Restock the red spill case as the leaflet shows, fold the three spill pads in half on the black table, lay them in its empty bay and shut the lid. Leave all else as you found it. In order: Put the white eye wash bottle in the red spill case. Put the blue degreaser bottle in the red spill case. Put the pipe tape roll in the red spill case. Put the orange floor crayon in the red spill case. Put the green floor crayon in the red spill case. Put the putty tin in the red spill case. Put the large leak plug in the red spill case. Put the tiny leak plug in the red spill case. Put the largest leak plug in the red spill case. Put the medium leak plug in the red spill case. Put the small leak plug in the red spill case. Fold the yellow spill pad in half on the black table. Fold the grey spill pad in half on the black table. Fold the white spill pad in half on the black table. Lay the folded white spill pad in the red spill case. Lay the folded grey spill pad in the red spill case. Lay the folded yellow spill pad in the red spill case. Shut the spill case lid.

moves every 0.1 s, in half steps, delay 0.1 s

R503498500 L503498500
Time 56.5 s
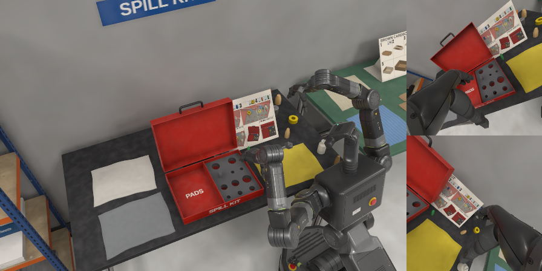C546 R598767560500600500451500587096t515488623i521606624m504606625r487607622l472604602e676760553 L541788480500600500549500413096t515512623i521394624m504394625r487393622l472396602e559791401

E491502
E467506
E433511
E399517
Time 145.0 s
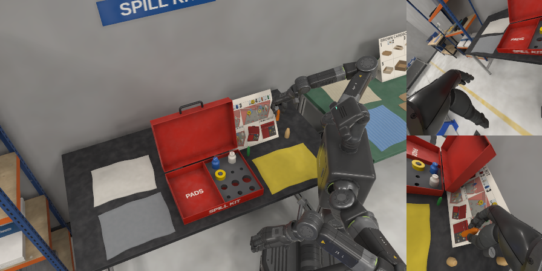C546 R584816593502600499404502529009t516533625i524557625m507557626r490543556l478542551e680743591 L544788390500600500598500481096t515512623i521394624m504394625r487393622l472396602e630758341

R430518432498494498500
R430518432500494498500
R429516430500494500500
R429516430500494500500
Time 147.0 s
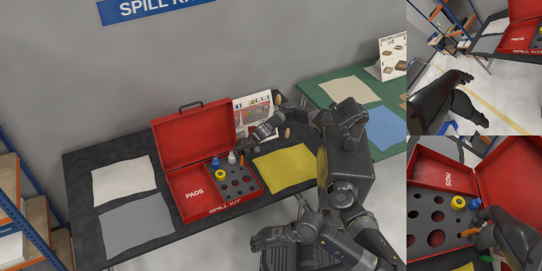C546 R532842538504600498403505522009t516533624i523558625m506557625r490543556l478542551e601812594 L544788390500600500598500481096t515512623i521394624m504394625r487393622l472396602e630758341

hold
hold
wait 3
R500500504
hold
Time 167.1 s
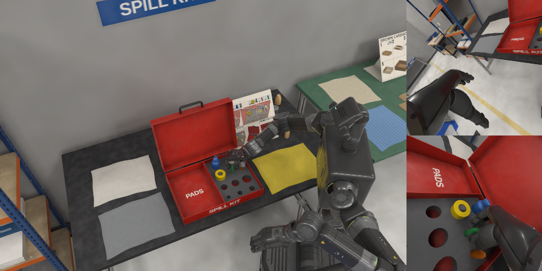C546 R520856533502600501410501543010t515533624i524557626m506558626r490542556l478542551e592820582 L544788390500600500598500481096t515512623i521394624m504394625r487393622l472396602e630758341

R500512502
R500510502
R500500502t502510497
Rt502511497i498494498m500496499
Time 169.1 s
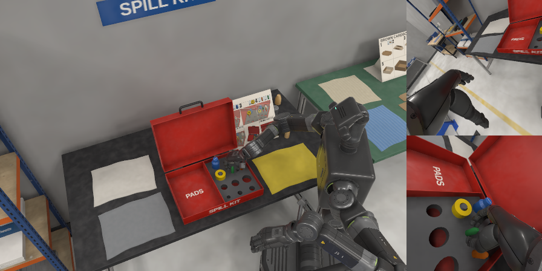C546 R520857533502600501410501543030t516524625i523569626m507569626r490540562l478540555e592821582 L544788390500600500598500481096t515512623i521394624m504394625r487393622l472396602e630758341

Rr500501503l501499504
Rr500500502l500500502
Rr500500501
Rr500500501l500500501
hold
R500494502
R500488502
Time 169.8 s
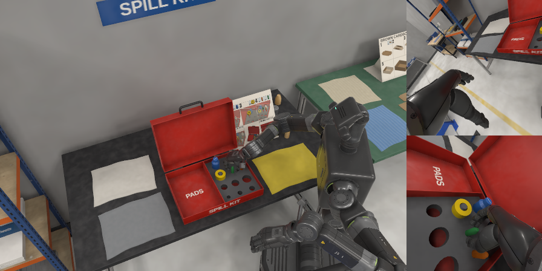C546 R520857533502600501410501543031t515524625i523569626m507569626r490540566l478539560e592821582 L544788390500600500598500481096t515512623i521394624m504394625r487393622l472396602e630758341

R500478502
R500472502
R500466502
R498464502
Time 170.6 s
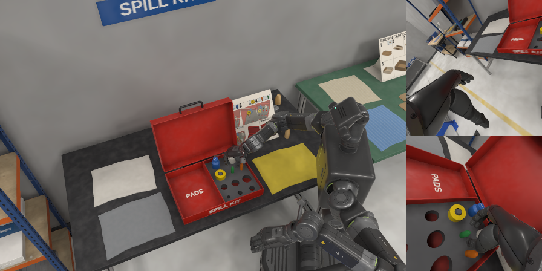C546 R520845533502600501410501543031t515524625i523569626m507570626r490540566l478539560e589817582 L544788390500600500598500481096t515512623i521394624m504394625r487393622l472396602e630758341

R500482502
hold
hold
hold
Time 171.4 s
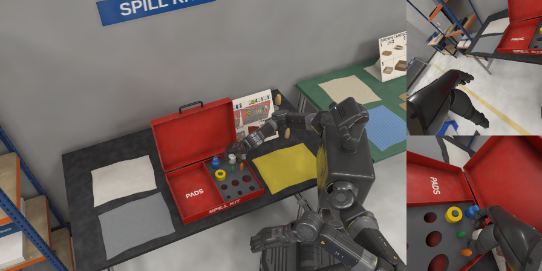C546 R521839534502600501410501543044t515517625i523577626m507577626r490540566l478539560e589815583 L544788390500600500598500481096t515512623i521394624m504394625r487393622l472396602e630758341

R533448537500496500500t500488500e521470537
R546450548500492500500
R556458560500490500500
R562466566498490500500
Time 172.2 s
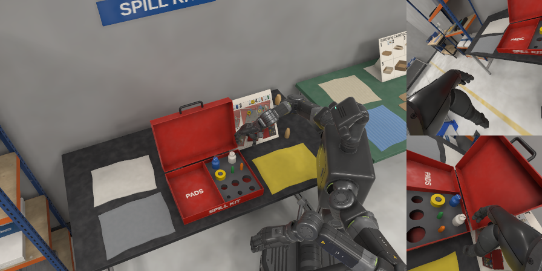C546 R543825558500600501405500532068t515505625i523588626m507588626r490540566l478539560e615802604 L544788390500600500598500481096t515512623i521394624m504394625r487393622l472396602e630758341

R567476570500486500500
R567476570498488498500
R567478570498488498500
R569478570498490500500
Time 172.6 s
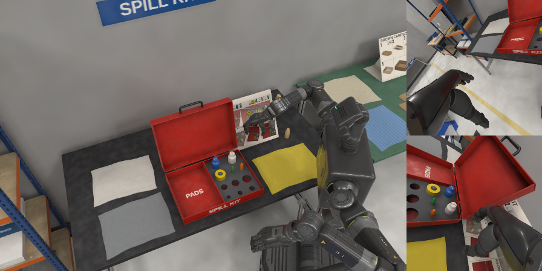C546 R556821571500600500403500523068t515505625i523588626m507588626r490540566l478539560e640782611 L544788390500600500598500481096t515512623i521394624m504394625r487393622l472396602e630758341

R568480568e635326469
R570484566500498500500e616344448
R570488564e604378436
R572490565e596398429
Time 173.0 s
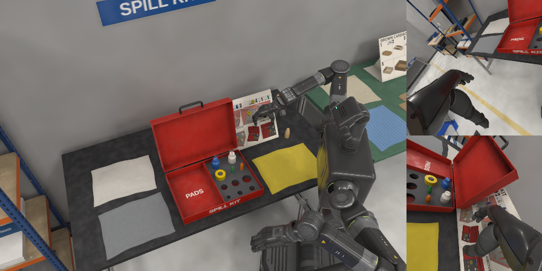C546 R568818582500600501402500522068t515505625i523588626m507588626r490540566l478539560e664752604 L544788390500600500598500481096t515512623i521394624m504394625r487393622l472396602e630758341

R572488565e585422427
R574488565
R574490565
R574490563
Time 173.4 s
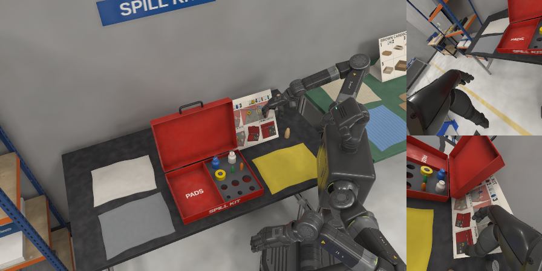C546 R584816596500600500402500522068t515505625i523588626m507588626r490540566l478539560e679740590 L544788390500600500598500481096t515512623i521394624m504394625r487393622l472396602e630758341

R572490565
R572490563
R572490565
R570492564
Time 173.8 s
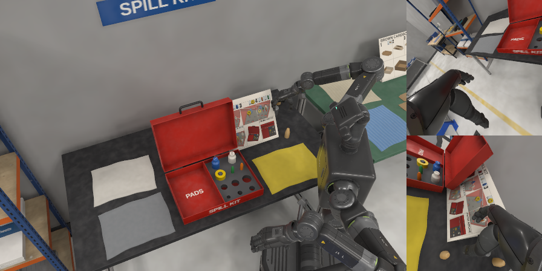C546 R596814607500600500402500522068t515505625i523588626m507588626r490540566l478539560e690742581 L544788390500600500598500481096t515512623i521394624m504394625r487393622l472396602e630758341

R562496568
R555502574
R541508583
R533514589
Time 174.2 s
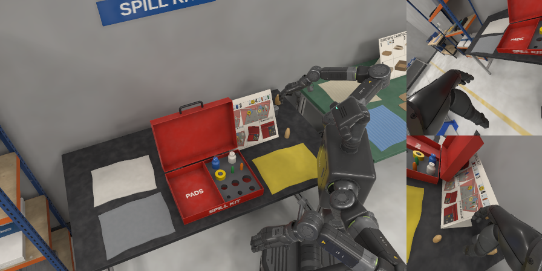C546 R608814621500600500402500522068t515505625i523588626m507588626r490540566l478539560e696750580 L544788390500600500598500481096t515512623i521394624m504394625r487393622l472396602e629758341

R525516593
R521520593
R513524588
R501530580
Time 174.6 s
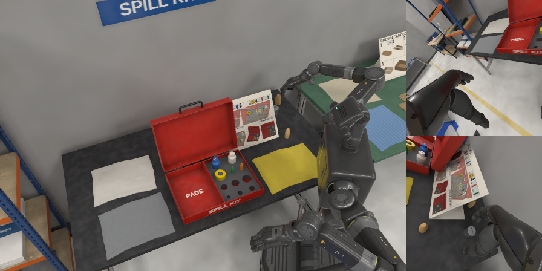C546 R612819640500600500402500522068t515505625i523588626m507588626r490540566l478539560e693757586 L544788390500600500598500481096t515512623i521394624m504394625r487393622l472396602e629758341

R480538569500506500500
R462546559502512500500
R448554550502514498500
R441558542502514498500
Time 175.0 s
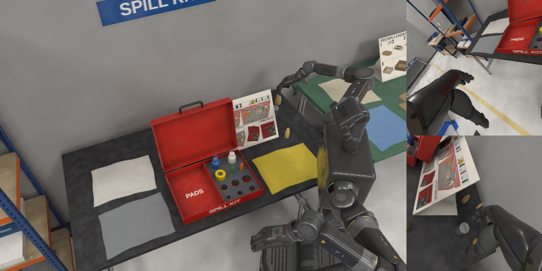C546 R605828652500600500404500528068t515505625i523588626m507588626r490540566l478539560e684762595 L544788390500600500598500481096t515512623i521394624m504394625r487393622l472396602e629758341

R443554536502512500500
R451544530502510500500
R463532521502508500500
R473524515500506500500
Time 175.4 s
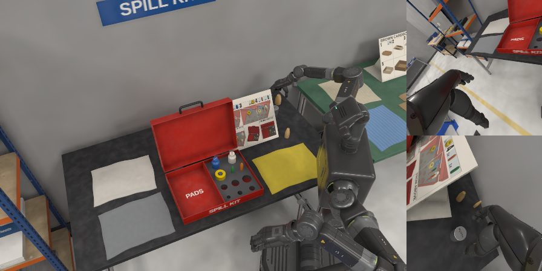C546 R596837657500600500406500534068t515505625i523588626m507588626r490540566l478539560e674765601 L544788390500600500598500481096t515512623i521394624m504394625r487393622l472396602e630758341

R484512507
hold
hold
R498498498502500500500
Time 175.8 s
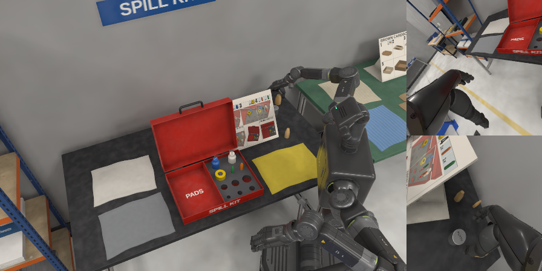C546 R595838658500600500406500535068t515505625i523588626m507588626r490540566l478539560e672766603 L544788390500600500598500481096t515512623i521394624m504394625r487393622l472396602e630758341

hold
hold
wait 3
R498498496
hold
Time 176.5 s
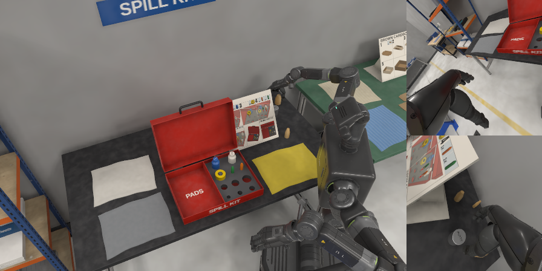C546 R595838658500600500406500535068t515505625i523588626m507588626r490540566l478539560e673765602 L544788390500600500598500481096t515512623i521394624m504394625r487393622l472396602e630758341

hold
hold
R496504498t500501500i500499500m500499500
R496510498t500504500m500498500l500500499
R498520498t500501500m500499500l501500500
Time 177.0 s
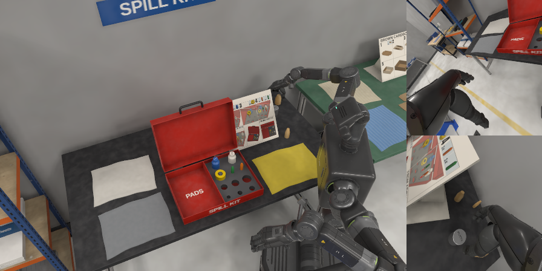C546 R595839657500600500406500535066t515506625i523587626m507588626r490540566l478539560e672765602 L544788390500600500598500481096t515512623i521394624m504394625r487393622l472396602e630758341

R498526500t500503500m500498500
R498534500t500499500m500501500
R498540500
R498544498m500501500
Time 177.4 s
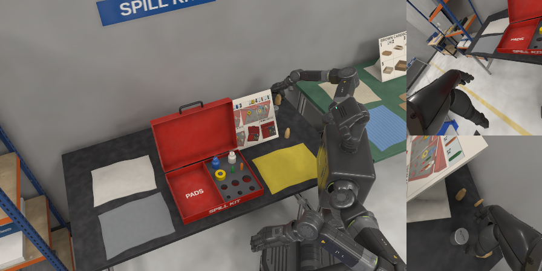C546 R595844657500600500406500535064t515508625i523587626m507587626r490540566l479539560e671767603 L544788390500600500598500481096t515512623i521394624m504394625r487393622l472396602e630758341

R498544498500502500500
R498544498
R498544500
R498540500
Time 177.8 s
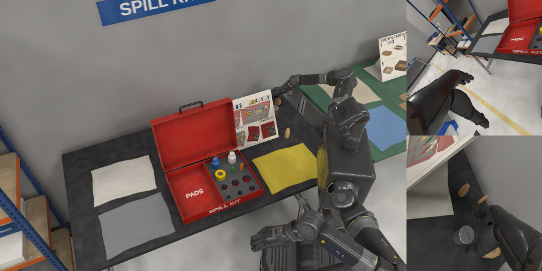C546 R595854657500600500407500536066t515507625i523587626m507588626r490540566l479539560e668769605 L544788390500600500598500481096t515512623i521394624m504394625r487393622l472396602e630758341

R498532498
R500524498
R500516498
R498508500
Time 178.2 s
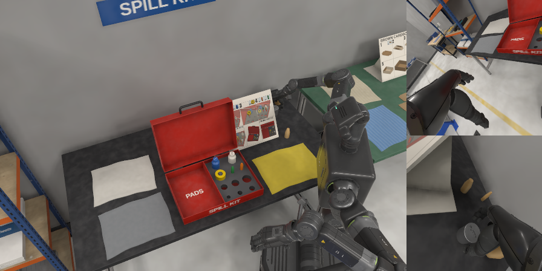C546 R595859657500600500407500536066t515507625i523587626m507588626r490540566l479539560e667771606 L544788390500600500598500481096t515512623i521394624m504394625r487393622l472396602e630758341

hold
hold
hold
R498498498t500504500i500496500m500494500
R498498496500498500500t500510500i500491500m500489500
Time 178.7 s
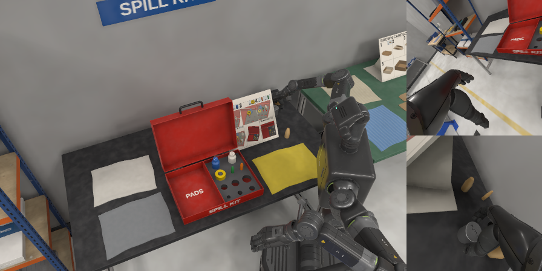C546 R595860657500600500407500536062t515508625i523585626m507585626r490540566l479539560e666771606 L544788390500600500598500481096t515512623i521394624m504394625r487393622l472396602e630758341

Rt500511500i500489500m500488500
Rt500510500i500489500m500488500
Rt500504500i500495500m500494500
Rt500498499i500499499m500498499
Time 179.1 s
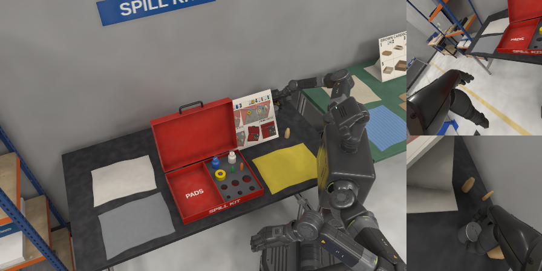C546 R595860657500600500406500535046t515515625i523575626m507575626r490540566l479539560e666772606 L544788390500600500598500481096t515512623i521394624m504394625r487393622l472396602e630758341

R498500500t501509499i500496499m499495498r500500499l500500499
Rt501519496i499491498m499491496r500500497l500500498
Rt502527494i499488498m499488496l501500497
Rr500500497
Rt501526494i499486497m500486496r500500497l501501497
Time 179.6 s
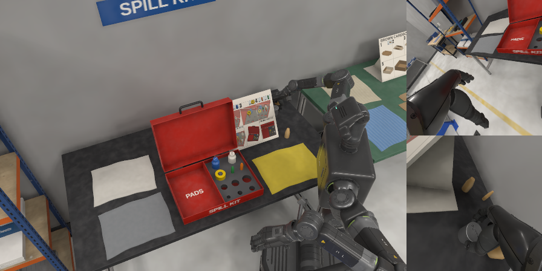C546 R595860657500600500406500535043t516517624i524574625m506575625r490540563l480539557e666772606 L544788390500600500598500481096t515512623i521394624m504394625r487393622l472396602e630758341

hold
Rr500500497l500500498
Rr500500497l500500498
hold
R498490498i498487498r500501497l500501498
R498480498
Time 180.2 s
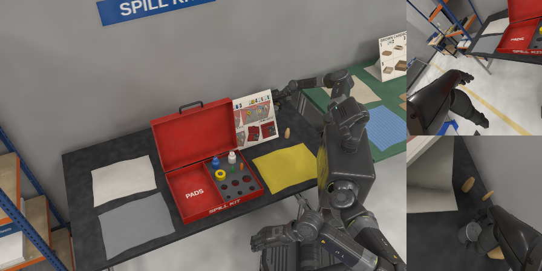C546 R595860657500600500406500535043t515517624i524573625m506574625r490540559l479540553e666772606 L544788390500600500598500481096t515512623i521394624m504394625r487393622l472396602e630758341

R498462500
R498446498r499501499l500501499
R498428498
R498412498
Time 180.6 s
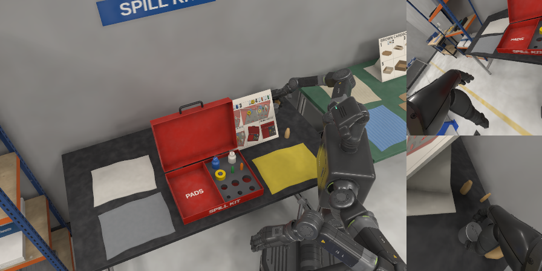C546 R595851657500600500406500535043t515516624i524573626m506574625r490542557l478541552e670769604 L544788390500600500598500481096t515512623i521394624m504394625r487393622l472396602e630758341

R504404496i499487497r500501499l500501499
R514408490
R529416479
R545426468500498500500
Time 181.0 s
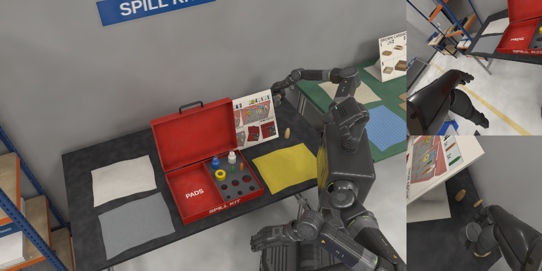C546 R597836656500600500406500535042t515516624i524573626m506574625r490542556l478542551e676763600 L544788390500600500598500481096t515512623i521394624m504394625r487393622l472396602e630758341

R555434462500496500500
R561438458498496500500
R552442450498496500500
R534450443498494498500
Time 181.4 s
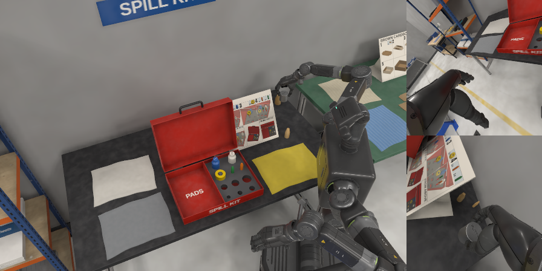C546 R609822648500600500406500533042t515516624i524573625m506574625r490542556l478542551e688758591 L544788390500600500598500481096t515512623i521394624m504394625r487393622l472396602e630758341

R509460430500492498500
R487470418500492498500
R473478411498492500500
R469480409498492500500
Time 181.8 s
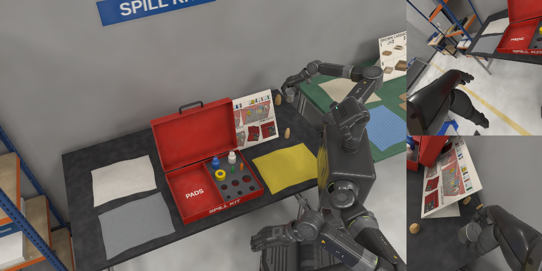C546 R610817635500600501404500529042t515516624i524573625m506574625r490542556l478542551e693753584 L544788390500600500598500481096t515512623i521394624m504394625r487393622l472396602e629758341

R467482409498490500500
R463482411500490500500
R453488416500492500500
R443496422
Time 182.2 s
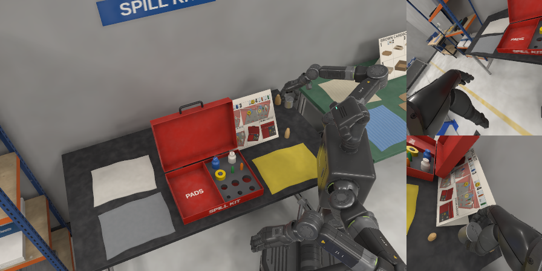C546 R604813618501600500403500523042t515516624i524573625m506574625r490542556l478542551e694748581 L544788390500600500598500481096t515512623i521394624m504394625r487393622l472396602e629758341

R433504428498498500500
R426508433
R424510435498498500500
R424512435
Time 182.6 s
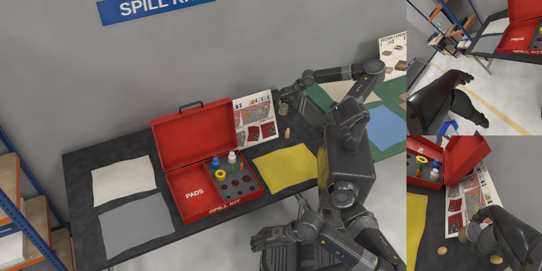C546 R592814604501600500402501521042t515516624i524573625m506574625r490542556l478542551e686741586 L544788390500600500598500481096t515512623i521394624m504394625r487393622l472396602e629758341

R426510435500498502500
R426510435500498502500
R426510435
R424512435500498500500
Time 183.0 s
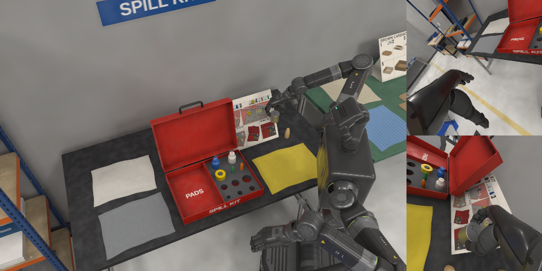C546 R577817590500600500402500520042t515516624i524573625m506574625r490542556l478542551e673743595 L544788390500600500598500481096t515512623i521394624m504394625r487393622l472396602e630758341

R422512437
R424510437
R428512433
R431512428
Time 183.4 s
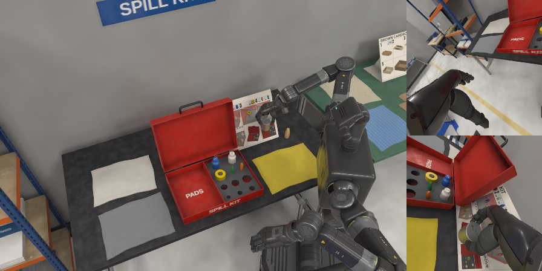C546 R564819579501600500402501519042t515516624i524573625m506574625r490542556l478542551e656760608 L544788390500600500598500481096t515512623i521394624m504394625r487393622l472396602e630758341

R437516424500504500500
R443516422500506500500e372670507
R449518418500508500500e365644483
R451518414500508500500
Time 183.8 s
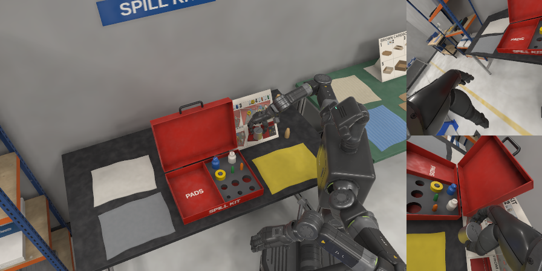C546 R553822564500600500402500522042t515516624i524573625m506574625r490542556l478542551e633791610 L544788390500600500598500481096t515512623i521394624m504394625r487393622l472396602e630758341

R453520414500510500500
R453520414500510500500
R453520416502510500500
R455520418502508500500
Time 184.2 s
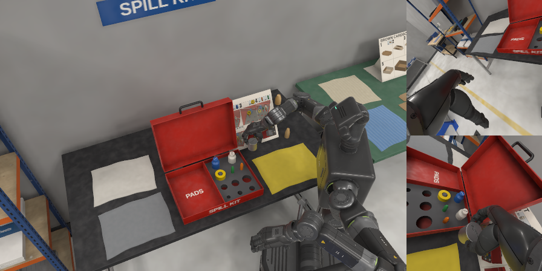C546 R545826548500600499404500528042t515516624i524573625m506574625r490542556l478542551e609808600 L544788390500600500598500481096t515512623i521394624m504394625r487393622l472396602e630758341

R463522419500514500500e404534435
R475526423500522500500e414512443
R485530428500530500500e418500447
R492536432500532500500t502527494i497487497m500487497r500501500e424492449
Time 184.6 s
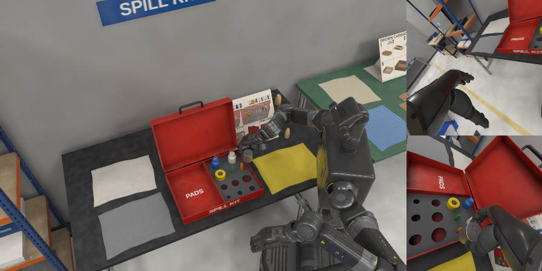C546 R539831532500600500408500539042t515516624i524573625m506574625r490542556l478542551e591812587 L544788390500600500598500481096t515512623i521394624m504394625r487393622l472396602e630758341

R494540444500528500500e437480460
R495542460500518500500e457478476
R497542478500510500500e480488489
R500538490e496502494
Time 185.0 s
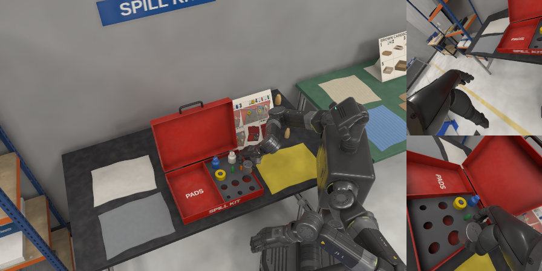C546 R538839522500600501415500553043t515516624i523573625m506574626r490543556l478542551e582809582 L544788390500600500598500481096t515512623i521394624m504394625r487393622l472396602e630758341

R500524496
R500512498
hold
hold
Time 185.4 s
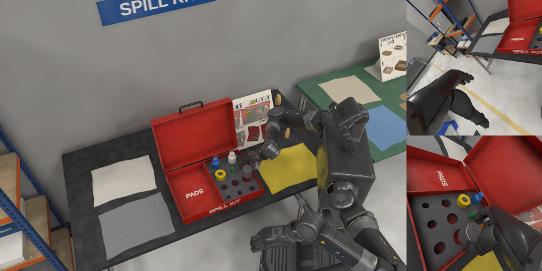C546 R538843521500600500416500554043t515516624i523573625m506574626r490543556l478542551e583810581 L544788390500600500598500481096t515512623i521394624m504394625r487393622l472396602e630758341

hold
hold
hold
R500498504
R500500506
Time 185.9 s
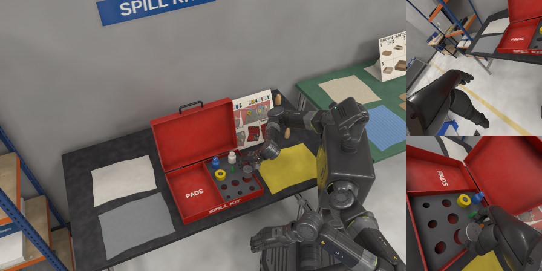C546 R538843521500600500416500554043t515516624i523573625m506574626r490543556l478542551e583810581 L544788390500600500598500481096t515512623i521394624m504394625r487393622l472396602e630758341

hold
hold
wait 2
R498502502
R498508502
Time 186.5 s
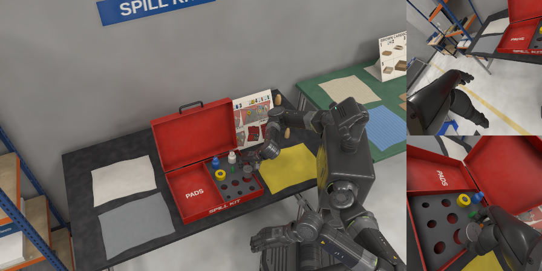C546 R538844521500600500416500554043t515516624i523573625m506574626r490543556l478542551e583810581 L544788390500600500598500481096t515512623i521394624m504394625r487393622l472396602e630758341

R498512502
R500512502
R500510502498500502500
R500510502
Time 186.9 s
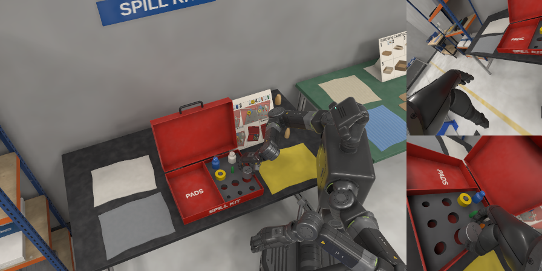C546 R538846521500600500416500554043t515516624i523573625m506574626r490543556l478542551e584811581 L544788390500600500598500481096t515512623i521394624m504394625r487393622l472396602e630758341

R500510502
R498512502
R498512502
R498512502
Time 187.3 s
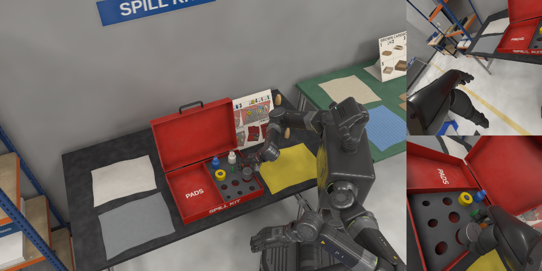C546 R537849521499600500416500554043t515516624i523573625m506574626r490543556l478542551e585812582 L544788390500600500598500481096t515512623i521394624m504394625r487393622l472396602e630758341

R500510502
R500510502
R500510502
R498512502
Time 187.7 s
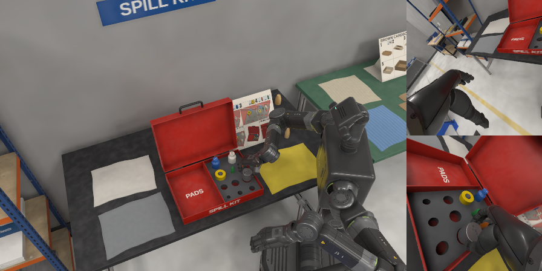C546 R537851521499600500416500554043t515516624i523573625m506574626r490543556l478542551e586813582 L544788390500600500598500481096t515512623i521394624m504394625r487393622l472396602e630758341

R498512502
R500512502
R500510502
R500510502
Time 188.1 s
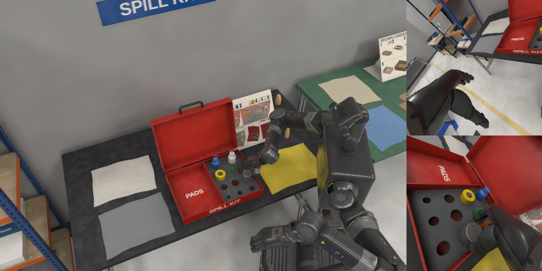C546 R537853521499600500416500554043t515516624i523573625m506574626r490543556l478542551e586814582 L544788390500600500598500481096t515512623i521394624m504394625r487393622l472396602e630758341

R500512502
R500512502
R500512502
R498510502
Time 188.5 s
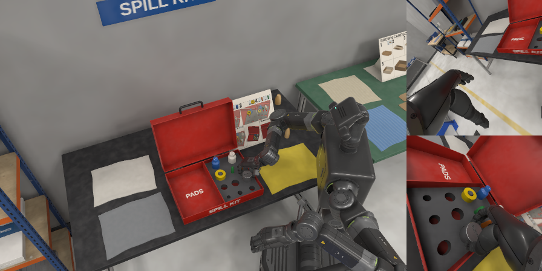C546 R537856521499600500416500554043t515516624i523573625m506574626r490543556l478542551e587815582 L544788390500600500598500481096t515512623i521394624m504394625r487393622l472396602e630758341

R498510502
R498510502t501527494i499487497
R500512502
R500512502
